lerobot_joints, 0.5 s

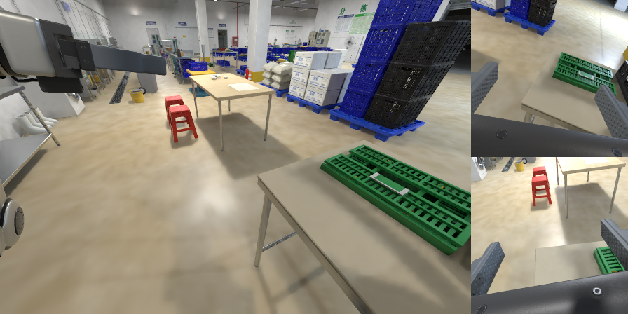R joints 12 66 42 133 -83 71 2, 377 -286 406, 82 52 -24, 56 -82 12, 110. L joints 48 49 11 135 -93 81 20, 384 196 426, 72 -66 -20, -67 -74 4, 110. Torso joints 386. Base. Head 9 36. Camera 127 14 455, 80 13 -58, 16 -99 0
{"right_j1.pos": 12.4, "right_j2.pos": 65.5, "right_j3.pos": 41.7, "right_j4.pos": 133.0, "right_j5.pos": -83.3, "right_j6.pos": 70.7, "right_j7.pos": 2.3, "right_grip.pos": 100, "left_j1.pos": 48.3, "left_j2.pos": 49.3, "left_j3.pos": 10.8, "left_j4.pos": 134.8, "left_j5.pos": -93.3, "left_j6.pos": 81.5, "left_j7.pos": 20.0, "left_grip.pos": 100, "t1.pos": 385.5, "forward.pos": 0.0, "left.pos": 0.0, "turn_left.pos": 0.0, "pan.pos": 9.3, "tilt.pos": 35.5}

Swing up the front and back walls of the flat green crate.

{"right_j1.pos": 12.4, "right_j2.pos": 65.4, "right_j3.pos": 42.0, "right_j4.pos": 133.2, "right_j5.pos": -83.3, "right_j6.pos": 70.9, "right_j7.pos": 2.4, "right_grip.pos": 100, "left_j1.pos": 48.3, "left_j2.pos": 49.3, "left_j3.pos": 11.0, "left_j4.pos": 134.9, "left_j5.pos": -93.2, "left_j6.pos": 81.5, "left_j7.pos": 20.1, "left_grip.pos": 100, "t1.pos": 385.5, "forward.pos": 109.7, "left.pos": 0.2, "turn_left.pos": 0.3, "pan.pos": 9.2, "tilt.pos": 35.5}
